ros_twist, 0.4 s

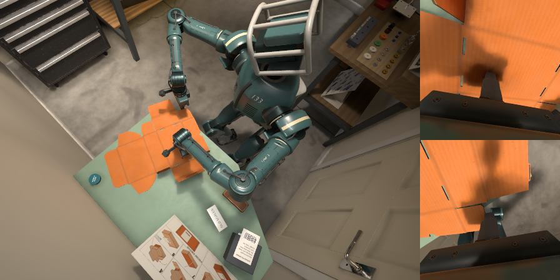R 352 -176 14, 1 11 -99, -1 -99 -11, 0. L 444 45 15, 2 -7 -100, -3 -100 7, 0. Base. Camera 517 336 981, -22 -27 -94, -90 43 8

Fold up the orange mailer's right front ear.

right_twist: {linear: {x: 0.000, y: 0.017, z: 0.057}, angular: {x: 0.24, y: 0.00, z: 0.00}}
right_gripper: {position: 0.000}
left_twist: {linear: {x: 0.000, y: 0.000, z: 0.000}, angular: {x: 0.00, y: 0.00, z: 0.00}}
left_gripper: {position: 0.000}
cmd_vel: {linear: {x: 0.000, y: 0.000}, angular: {z: 0.000}}
